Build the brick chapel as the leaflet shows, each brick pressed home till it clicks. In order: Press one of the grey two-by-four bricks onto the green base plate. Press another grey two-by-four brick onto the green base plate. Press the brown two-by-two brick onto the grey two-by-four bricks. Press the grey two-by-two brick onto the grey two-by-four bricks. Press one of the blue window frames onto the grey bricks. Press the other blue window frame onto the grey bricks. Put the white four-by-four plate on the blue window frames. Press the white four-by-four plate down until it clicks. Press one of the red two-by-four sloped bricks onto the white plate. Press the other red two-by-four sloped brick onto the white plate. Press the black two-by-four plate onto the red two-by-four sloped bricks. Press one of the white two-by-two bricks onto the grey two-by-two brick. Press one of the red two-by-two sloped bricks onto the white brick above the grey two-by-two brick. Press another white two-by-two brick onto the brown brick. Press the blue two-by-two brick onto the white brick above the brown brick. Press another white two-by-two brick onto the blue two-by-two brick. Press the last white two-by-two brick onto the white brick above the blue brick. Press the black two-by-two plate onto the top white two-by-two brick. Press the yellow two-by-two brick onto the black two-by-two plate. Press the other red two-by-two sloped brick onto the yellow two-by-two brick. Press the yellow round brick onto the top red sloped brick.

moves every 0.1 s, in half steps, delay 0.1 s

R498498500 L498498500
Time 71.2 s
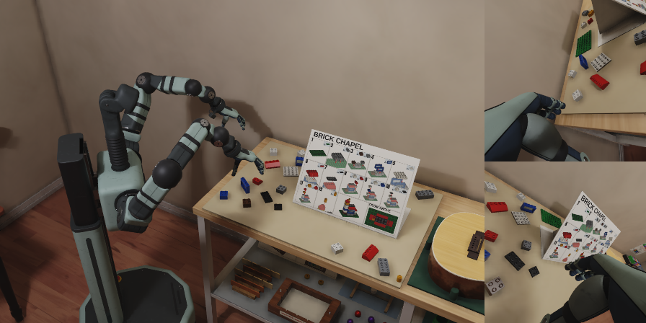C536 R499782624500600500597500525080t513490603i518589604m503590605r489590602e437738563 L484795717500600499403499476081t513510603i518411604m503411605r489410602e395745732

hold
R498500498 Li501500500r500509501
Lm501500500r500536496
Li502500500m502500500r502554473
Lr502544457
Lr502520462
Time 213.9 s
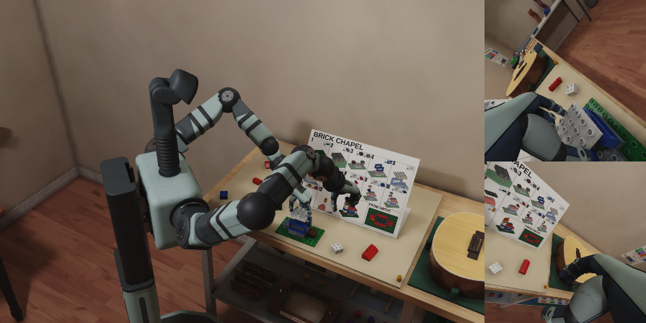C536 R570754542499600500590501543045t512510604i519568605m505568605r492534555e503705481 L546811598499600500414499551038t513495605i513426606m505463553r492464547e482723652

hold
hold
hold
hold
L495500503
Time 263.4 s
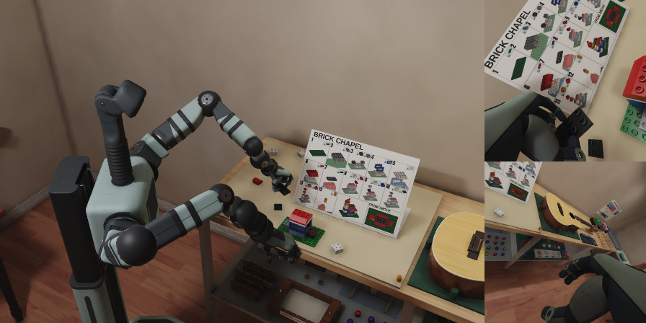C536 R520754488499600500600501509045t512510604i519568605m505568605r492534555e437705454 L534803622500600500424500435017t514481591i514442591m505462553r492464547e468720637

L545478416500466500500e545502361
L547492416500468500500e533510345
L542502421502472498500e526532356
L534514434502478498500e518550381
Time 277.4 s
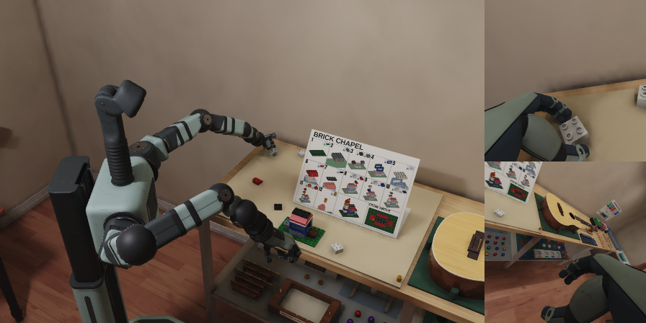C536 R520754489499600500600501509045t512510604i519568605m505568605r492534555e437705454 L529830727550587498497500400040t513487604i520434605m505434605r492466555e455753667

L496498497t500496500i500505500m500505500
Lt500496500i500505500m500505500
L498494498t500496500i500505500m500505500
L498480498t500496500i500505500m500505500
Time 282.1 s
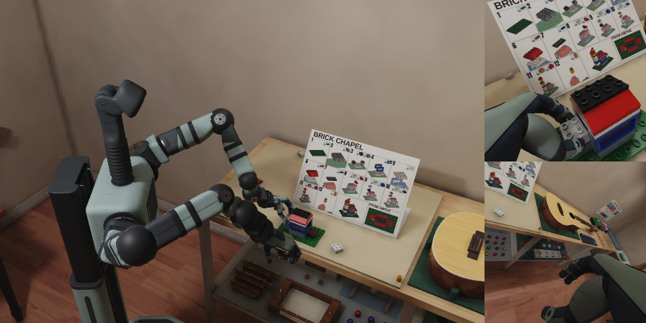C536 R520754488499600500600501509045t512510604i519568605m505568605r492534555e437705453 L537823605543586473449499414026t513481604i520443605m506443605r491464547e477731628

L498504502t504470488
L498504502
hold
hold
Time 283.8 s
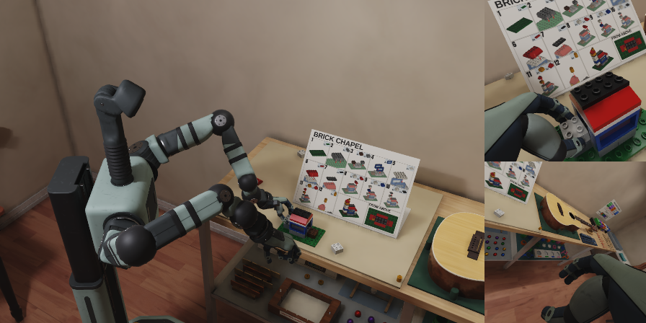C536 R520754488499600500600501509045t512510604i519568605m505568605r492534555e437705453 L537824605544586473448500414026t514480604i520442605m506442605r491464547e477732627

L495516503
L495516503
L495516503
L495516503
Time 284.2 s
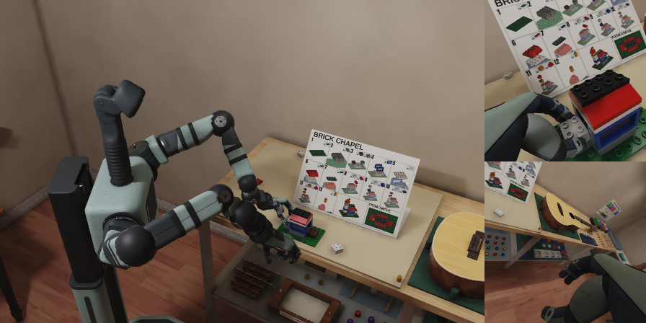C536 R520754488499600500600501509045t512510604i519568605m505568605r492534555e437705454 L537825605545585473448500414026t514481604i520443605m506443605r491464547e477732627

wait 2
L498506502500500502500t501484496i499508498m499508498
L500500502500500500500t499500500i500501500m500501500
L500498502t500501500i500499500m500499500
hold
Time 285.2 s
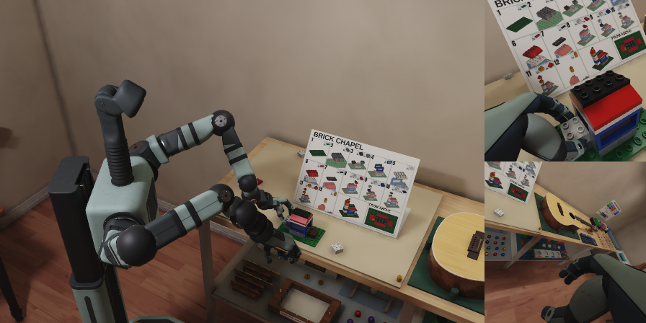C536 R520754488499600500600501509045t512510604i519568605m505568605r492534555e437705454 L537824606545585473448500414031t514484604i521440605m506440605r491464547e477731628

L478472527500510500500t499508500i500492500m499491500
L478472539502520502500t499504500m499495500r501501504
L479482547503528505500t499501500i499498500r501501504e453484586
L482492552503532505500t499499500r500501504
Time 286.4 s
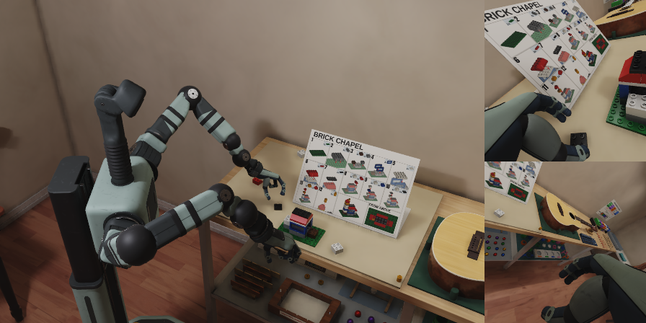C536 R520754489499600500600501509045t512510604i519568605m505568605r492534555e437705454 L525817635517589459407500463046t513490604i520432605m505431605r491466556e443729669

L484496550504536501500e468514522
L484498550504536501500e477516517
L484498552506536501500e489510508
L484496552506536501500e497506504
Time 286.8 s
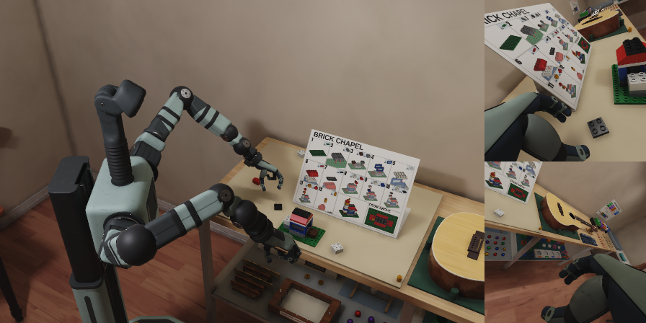C536 R520754489499600500600501509045t512510604i519568605m505568605r492534555e437705454 L522817647505591459401501490046t513490604i520432605m505431605r491466556e437732673

L484496550506536501500e504506501
L484496550506536501500
L485496548504534501500
L483496548504534501500
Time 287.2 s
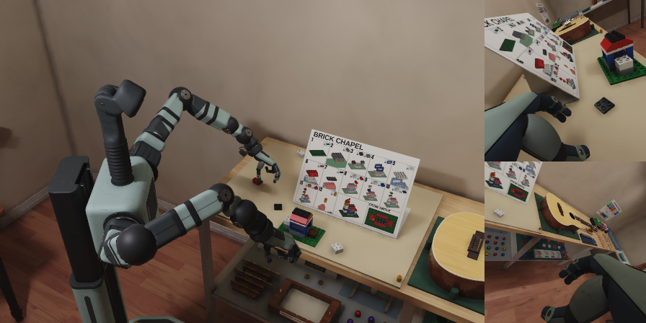C536 R520754489499600500600501509045t512510604i519568605m505568605r492534555e437705454 L519816658494593463402501517046t513490604i520432605m505431605r491466556e438733673

L483496548504536499500
L485496548505536497500
L485496548504534499500
L485496548504534499500
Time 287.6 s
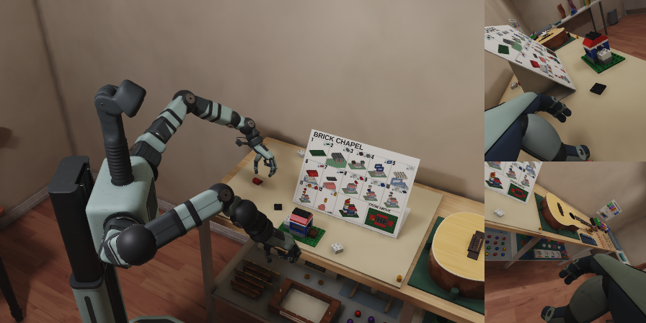C536 R520754489499600500600501509045t512510604i519568605m505568605r492534555e437705454 L515816670486594469410501543046t513490604i520432605m505431605r491466556e443738672

L483498546504536499500
L484502540504534499500
L484512524504522499500
L487518506
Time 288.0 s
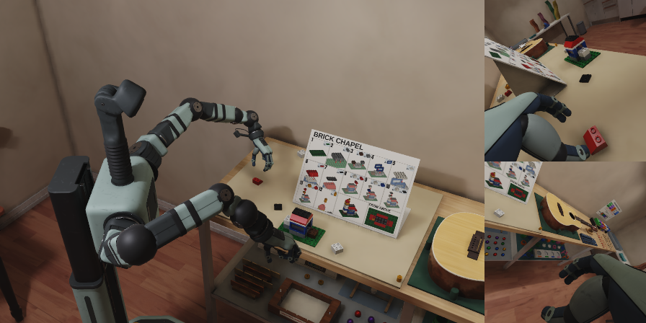C536 R520754489499600500600501509045t512510604i519568605m505568605r492534555e437705454 L512816680480595476424500565046t513490604i520432605m505431605r491466556e447746671

L492510499
hold
hold
hold
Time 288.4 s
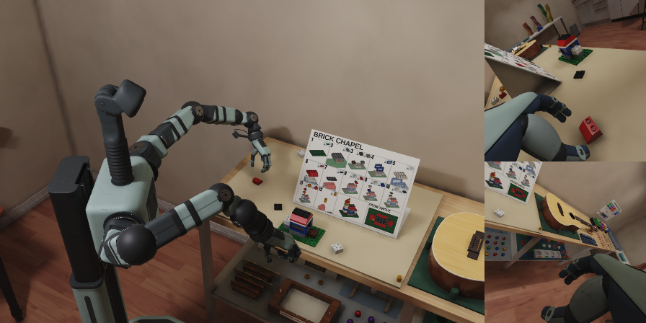C536 R520754489499600500600501509045t512510604i519568605m505568605r492534555e437705454 L511819680480595477424500566046t513490604i520432605m505431605r491466556e447747671

hold
hold
L497498493
hold
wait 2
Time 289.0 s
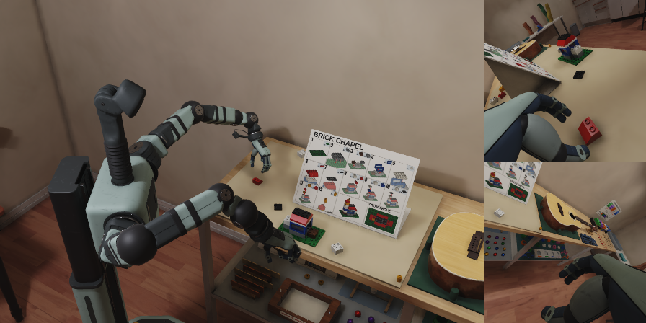C536 R520754489499600500600501509045t512510604i519568605m505568605r492534555e437705454 L511819680480595477424500565046t513490604i520432605m505431605r491466556e447747671

L500510488500504500500
L503522478500508500500
L499534478500508500500
L497540479
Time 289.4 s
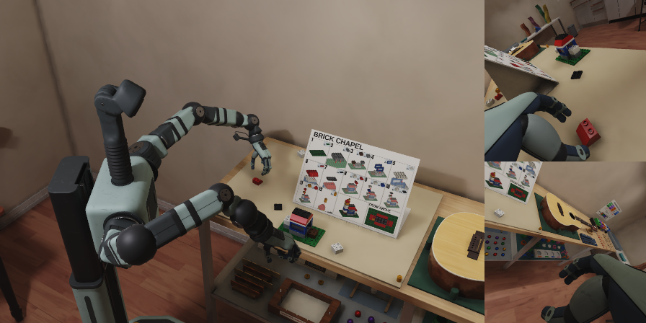C536 R520754489499600500600501509045t512510604i519568605m505568605r492534555e437705454 L512822677479595477427500568046t513490604i520432605m505431605r491466556e449749670

L492534485500502500500
L491520491
L495508495
L496502497
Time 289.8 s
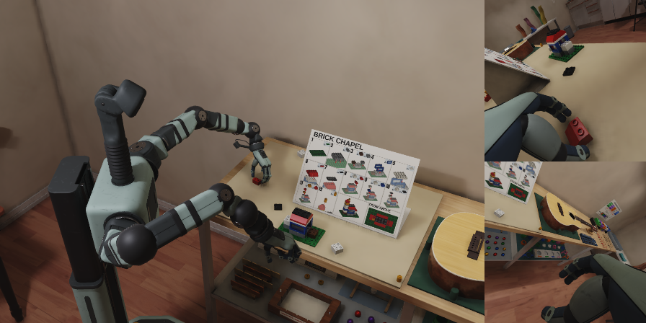C536 R520754489499600500600501509045t512510604i519568605m505568605r492534555e437705454 L511829675478595478428500569046t513490604i520432605m505431605r491466556e450752670

hold
hold
Lt500498500i500502500m500502500
Lt500495500i500505500m500505500
Lt500495500
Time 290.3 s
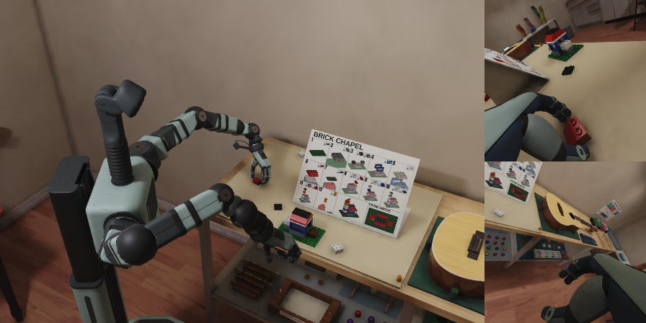C536 R520754489499600500600501509045t512510604i519568605m505568605r492534555e437705454 L511829675478595478428500569044t513489604i520433605m505432605r491466556e450752670

Lt500495500i500505500m500505500
Lt500496500i500505500m500505500
L498494498t500496500i500505500m500505500
L498480498t500496500i500505500m500505500
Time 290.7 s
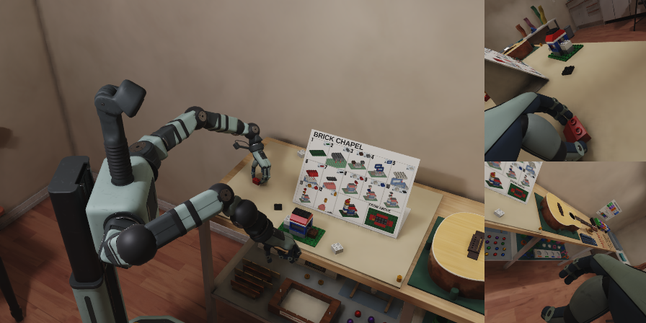C536 R520754489499600500600501509045t512510604i519568605m505568605r492534555e437705454 L511829675478595478428500569032t513484604i520439605m505439605r491466556e450752670

L499466496500498500500t500496500i500505500m500505500
L502458486500492500500t500499500i500501500m500501500
L504456474500484500500t501488497i500505498m500505498r500500499
L508466463500474500500t502476493i499510497m499510496r500500497
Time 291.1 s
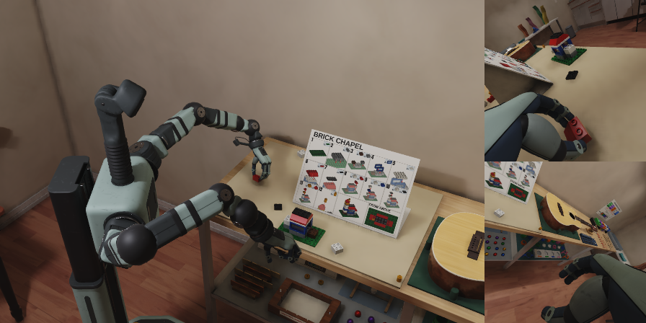C536 R520754489499600500600501509045t512510604i519568605m505568605r492534555e437705454 L511822673479595477425500566029t513483605i520442606m505442606r491466556e447743671

L510478457500468500500t503469489i498515495m499514494
L511484455500466500500
L511486453500464500500t503470489i498516495m500515494r500500498
L511488451500464500500r500500498e477472503
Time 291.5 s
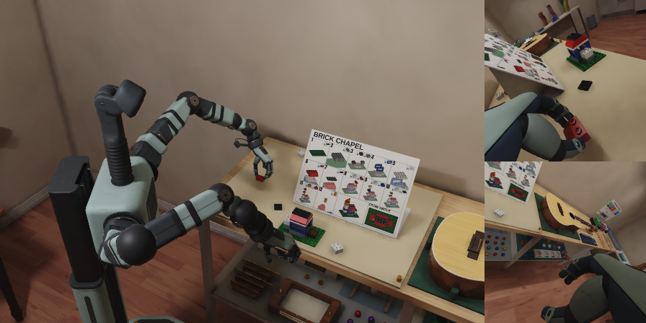C536 R520754489499600500600501509045t512510604i519568605m505568605r492534555e437705454 L514818664486595472411500546026t513480604i519442605m505442605r492466553e442733671

L511488453500464498500r500500498
L511486451500464498500
L511486453500464500500r500500498
L513486453500464500500
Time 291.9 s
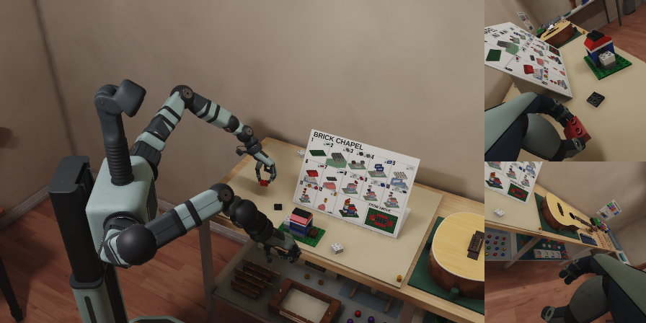C536 R520754489499600500600501509045t512510604i519568605m505568605r492534555e437705454 L517816654493595469403500523026t513481604i519442605m506442605r492466551e439729671

L513486451500464500500
L513486451500464500500r500499498
L511486451500464500500
L511486451500466498500
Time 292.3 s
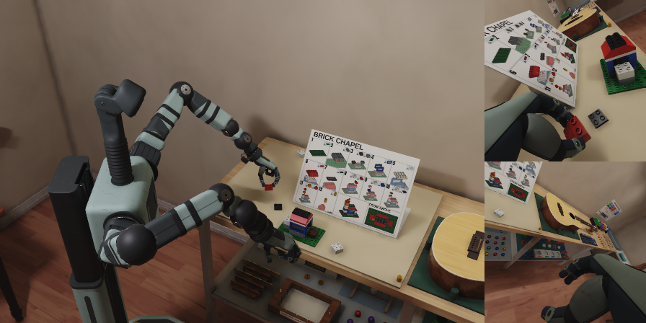C536 R520754489499600500600501509045t512510604i519568605m505568605r492534555e437705454 L521813643502595469400500491026t513481604i519442605m506442605r492466548e441723668

L513486451502466498500
L513486451500464500500r500499499
L511488451500464500500
L511488451500464500500
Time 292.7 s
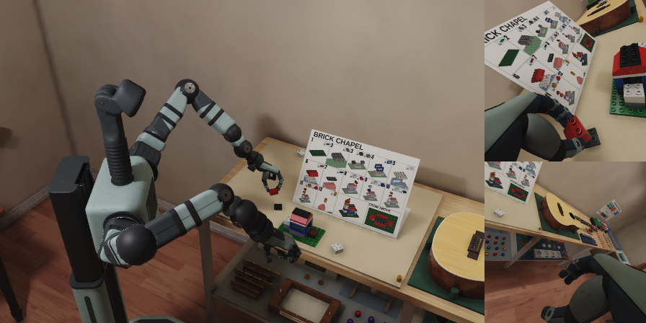C536 R520754489499600500600501509045t512510604i519568605m505568605r492534555e437705454 L525810632511595471406500465026t513481604i519442605m506442605r491465547e449717659

L511486451500464500500
L513486451500464498500
L513486451500464498500
L513486451500464500500
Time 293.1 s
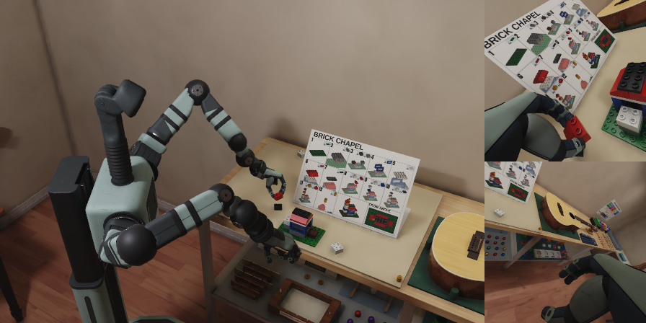C536 R520754488499600500600501509045t512510604i519568605m505568605r492534555e437705454 L528808622519595475419500441026t513481604i519442605m506442605r491464547e460712642

L513488451498464500500
L513492453498464500500
L512496457500464500500
L514512464500474498500
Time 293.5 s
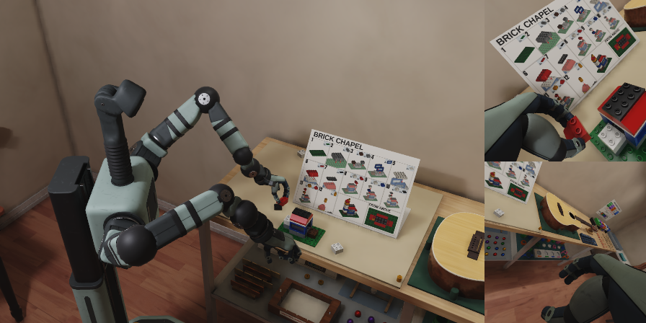C536 R520754488499600500600501509045t512510604i519568605m505568605r492534555e437705454 L532806611524595481438500421026t513481604i519442605m506442605r491464547e468712624

L512528472500484498500
L510532485500492500500
L507528495
L502516500
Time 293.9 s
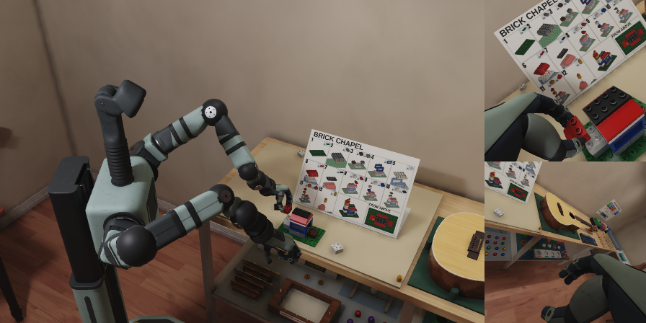C536 R521754488499600500600501509045t512510604i519568605m505568605r492534555e437705453 L535812606526595484448500415026t513481604i519442605m506442605r491464547e473717617

hold
hold
hold
hold
L498500502
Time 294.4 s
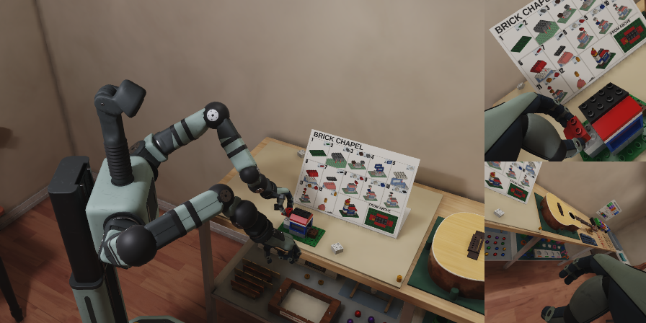C536 R520754488499600500600501509045t512510604i519568605m505568605r492534555e436705453 L535813606527595484447500415026t513481604i519442605m506442605r491464547e473718617

L497500504
L497500506
L497500504
hold
hold
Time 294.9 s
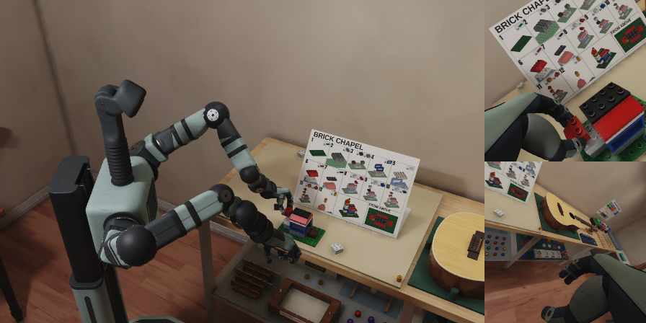C536 R520754488499600500600501509045t512510604i519568605m505568605r492534555e437705453 L535814606527595484447500415026t513481604i519442605m506442605r491464547e473718617

L504506499498500502500
L509512495497500504500
L509514495499500504500
L507512495500500502500
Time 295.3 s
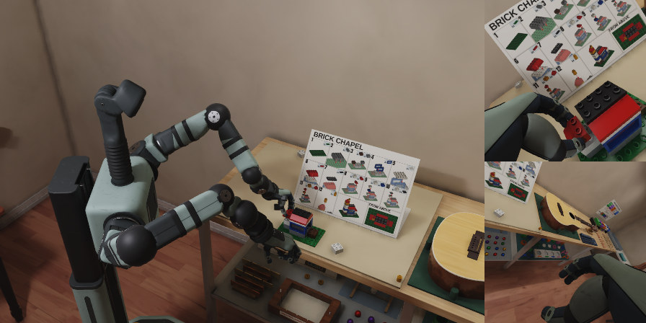C536 R520754488499600500600501509045t512510604i519568605m505568605r492534555e437705453 L537816605525595483447498415026t513481604i519442605m506442605r491464547e474720616

L502510498
L500506500
L498504502
L498504502
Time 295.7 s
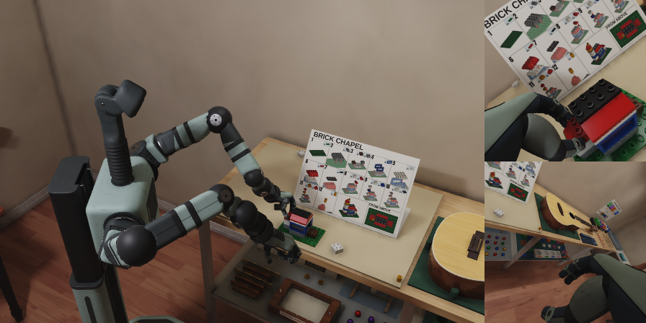C536 R520754488499600500600501509045t512510604i519568605m505568605r492534555e436705453 L537818605524595483447498415026t513481604i519442605m506442605r491464547e475722615

hold
L498502502
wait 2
L498506502
L496510501
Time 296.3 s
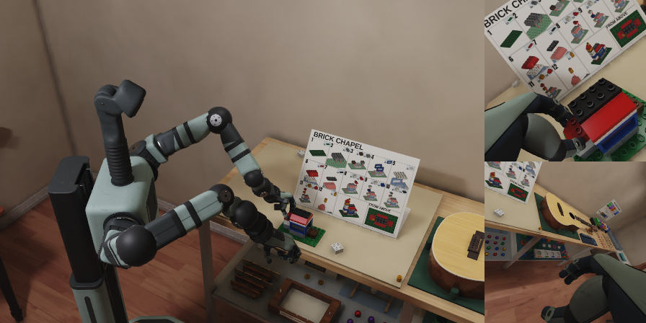C536 R520754488499600500600501509045t512510604i519568605m505568605r492534555e437705453 L537818605524595483447498415026t513481604i519442605m506442605r491464547e475722615

L496512501
L495516503
L495518503
L495516503
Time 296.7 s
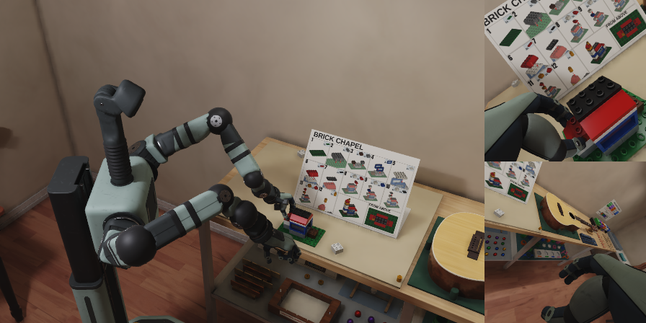C536 R520754488499600500600501509045t512510604i519568605m505568605r492534555e437705454 L537819605525595483447498415026t514481604i520443605m506443605r491464547e476723615

L495518503
hold
hold
L498508502500500502500t500484496i499508499m499507498
L498502502500500500500t500499500i500500501m500501500
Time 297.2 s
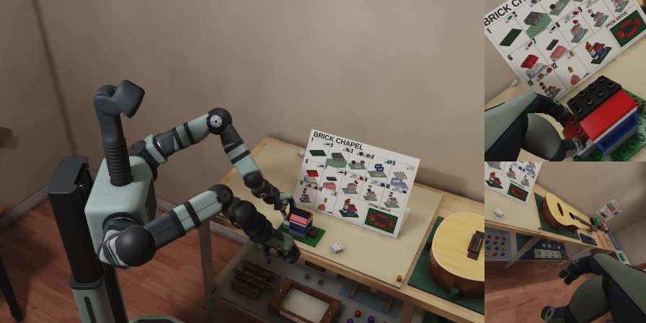C536 R520754488499600500600501509045t512510604i519568605m505568605r492534555e437705454 L537819605525595483447499415026t514481604i520443605m506443604r491464547e476723615

L498500502t500501500i500499500m500499500
hold
L498500500t500500499i500499499m500499500
L498498502i500499500m500499500
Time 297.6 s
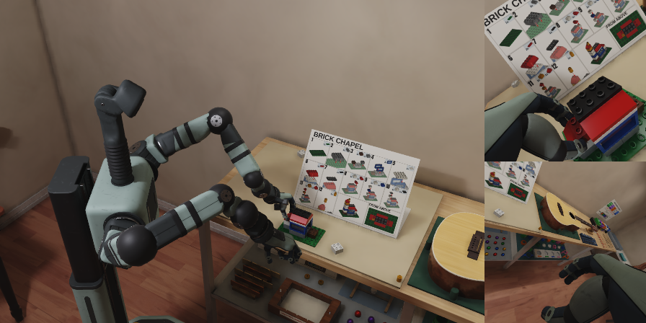C536 R521754488499600500600501509045t512510604i519568605m505568605r492534555e437705454 L537819605525595483447499415030t514483604i520441605m506441605r491464547e476723615

L493484505t500504500i500495500m500495500
L489466508t500508500i500491500m500491500r500501504
L484450512500506500500t499507500r500501505
L482438515502514502500t499504500i500496500m499496500r500500506
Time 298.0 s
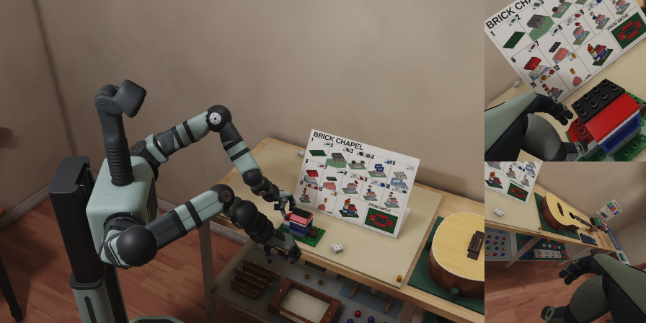C536 R521754488499600500600501509045t512510604i519568605m505568605r492534555e436705453 L536814606525595483447499415041t514488604i520434605m506434605r492465549e472717618

L481434517505524505500t499500500r500501505e461456545
L483434520507532507500e456458550
L483434522507536509500r500501502
L483436520507536507500
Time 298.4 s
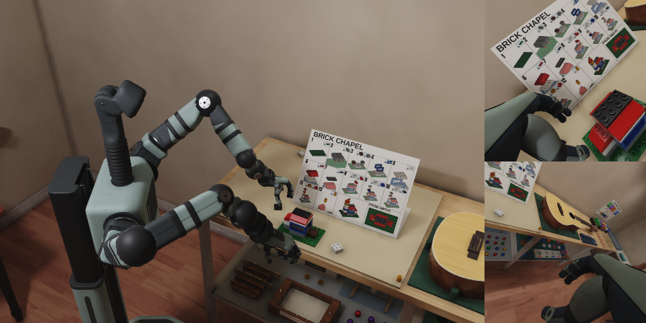C536 R520754488499600500600501509045t512510604i519568605m505568605r492534555e436705454 L532800609518597482431499428045t513490604i520432605m505432605r492466554e462707628

L481436519509536507500r500500501
L481436517509536505500
L483434518509536505500
L483434520509536505500
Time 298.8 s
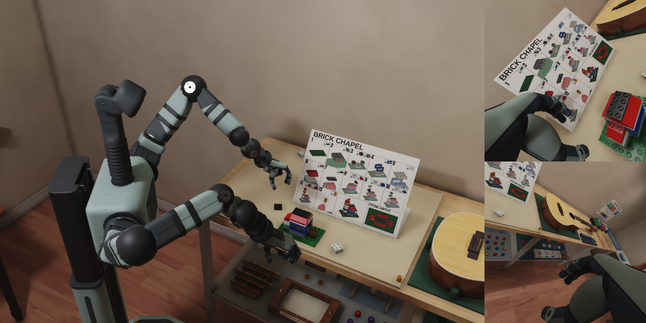C536 R520754488499600500600501509045t512510604i519568605m505568605r492534555e437705454 L528786614509598485413500450045t513490604i520432605m505432605r492466555e450700637

L483436520510536503500
L481436519510536503500
L481434519510536503500
L481434517510536501500
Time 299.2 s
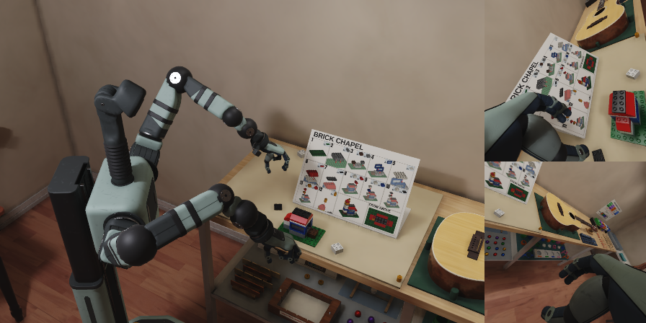C536 R520754488499600500600501509045t512510604i519568605m505568605r492534555e437705454 L525773617503599490404500472045t513490604i520432605m505432605r492466556e441697642

L481434517510534501500
L481438517510534501500
L486450514508528501500
L488462510506520501500
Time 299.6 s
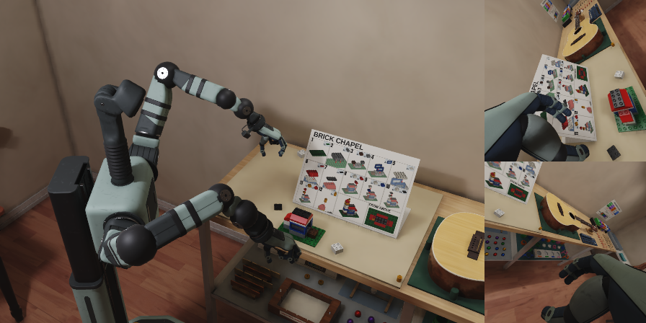C536 R520754488499600500600501509045t512510604i519568605m505568605r492534555e437705454 L521758622500600498400500502045t513490604i520432605m505432605r492466556e430694646

L493480505504510501500
hold
hold
hold
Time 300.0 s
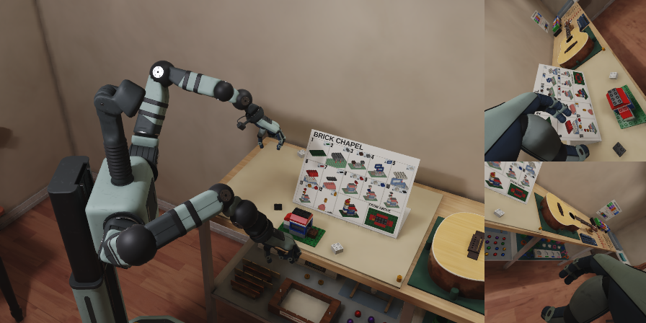C536 R520754488499600500600501509045t512510604i519568605m505568605r492534555e437705454 L520754623500600500400499508045t513490604i520432605m505432605r492466556e429694646

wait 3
L496498499
hold
L498498500
hold
hold
B500500503
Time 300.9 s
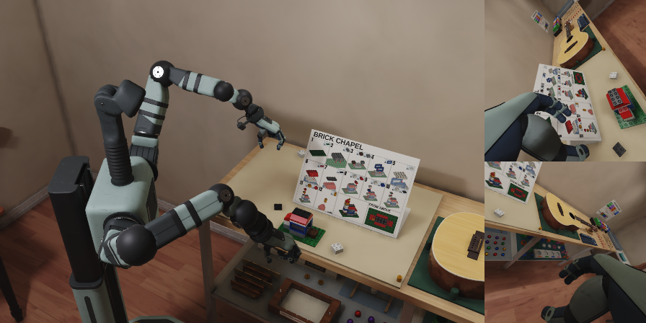C536 R520754488499600500600501509045t512510604i519568605m505568605r492534555e437705454 L520754623500600500400500508045t513490604i520432605m505432605r492466556e428694646

B500500511
B501501524
B502501536
B502501546
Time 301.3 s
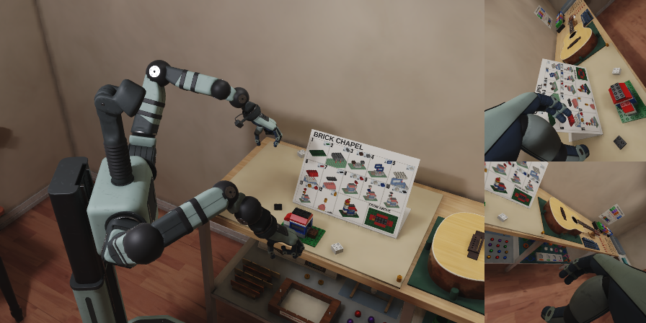C536 R525754497499600500599501516045t512510604i519568605m505568605r492534555e444705457 L515754631500600500400500502045t513490604i520432605m505432605r492466556e423694648

B502501556
B502502564
B503502570
B503502574
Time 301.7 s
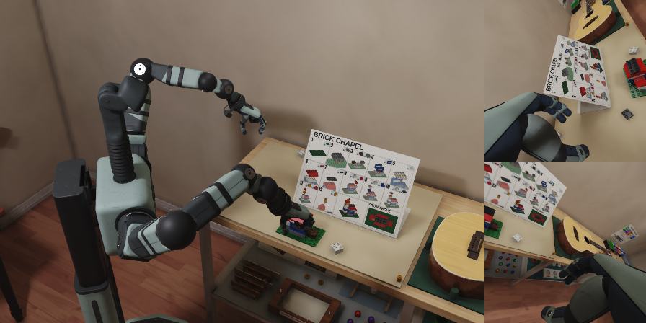C536 R535754524499600500594501534045t512510604i519568605m505568605r492534555e462705469 L500754654499600500402500482045t513490604i520432605m505432605r492466556e405694653

B503502575
B502502575
B502502573
B502501567
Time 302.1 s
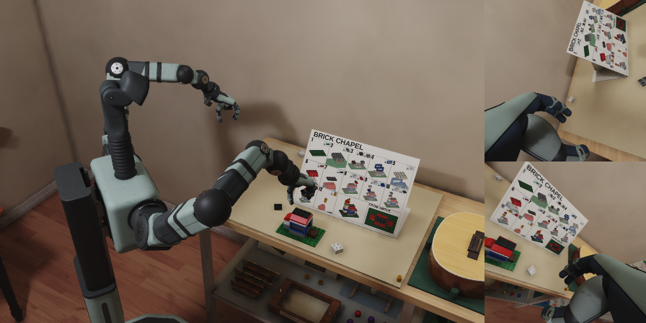C536 R539754559499600499583501555045t512510604i519568605m505568605r492534555e481705489 L475754677500600500408499460045t513490604i520432605m505432605r492466556e383694655

B503501561
B502501553
B502501543
B501501531
